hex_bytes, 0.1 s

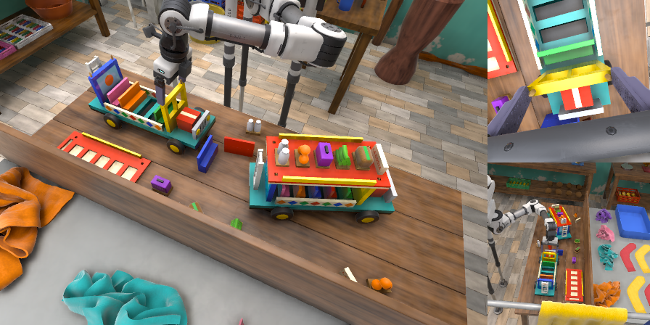R -172 528 613, -20 98 8, 40 1 92, 102. Base. Camera 721, 5 82 57, 100 -6 0

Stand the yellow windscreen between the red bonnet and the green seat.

800800800800800800000800800800
